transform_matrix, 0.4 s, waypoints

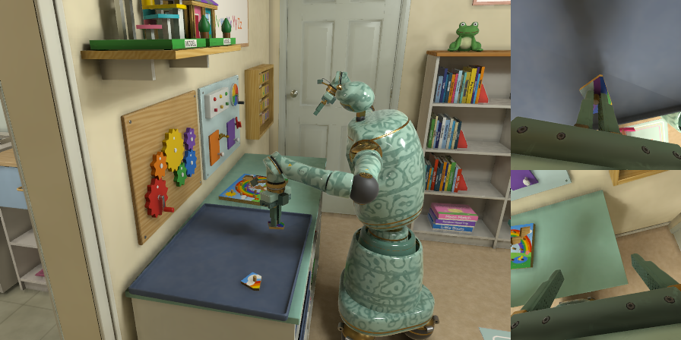R 391 -397 298, 56 0 -83, 1 -100 0, 110. L 439 490 74, 0 1 -100, -50 -87 -1, 9. Base. Camera 214 1615 686, 24 -91 -34, -97 -25 -1
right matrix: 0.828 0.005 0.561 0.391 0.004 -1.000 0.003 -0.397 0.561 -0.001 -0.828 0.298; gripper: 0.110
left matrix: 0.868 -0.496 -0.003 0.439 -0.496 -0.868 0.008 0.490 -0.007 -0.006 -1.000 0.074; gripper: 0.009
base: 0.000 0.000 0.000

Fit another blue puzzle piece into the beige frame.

right matrix: 0.828 0.005 0.560 0.391 0.004 -1.000 0.004 -0.397 0.560 -0.001 -0.828 0.298
left matrix: 0.994 -0.109 0.002 0.500 -0.109 -0.994 0.008 0.352 0.001 -0.009 -1.000 0.082; gripper: 0.000
